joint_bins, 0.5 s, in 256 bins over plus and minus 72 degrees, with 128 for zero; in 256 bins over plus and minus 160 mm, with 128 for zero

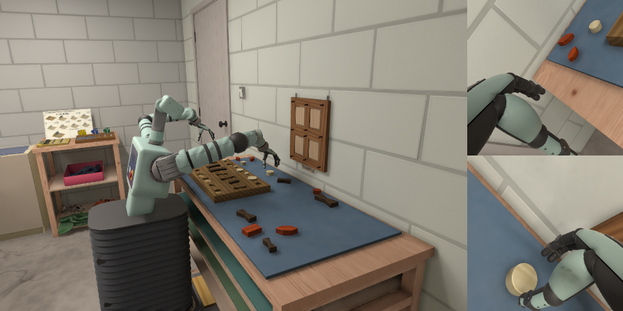R joints 118 37 -95 68 98 -72 83, 702 -46 66, -1 0 -100, 100 -1 -1, 58, tips 12 4 105, 18 74 105, 4 75 105. L joints 96 116 -74 103 131 -68 13, 498 460 145, -1 -1 -100, -97 25 0, 81, tips 13 10 103, 18 -89 104, 3 -90 105. Torso joints 140. Base. Camera -112 -1420 568, 38 89 -27, 91 -40 -3

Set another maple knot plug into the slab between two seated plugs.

128 128 125 128 127 131 129 182 128 128 128 128 128 128 128 128 128 128 128 128 128 128 128 128 255 128 128 128 128 128 128 128 128 128 127 128 128 128
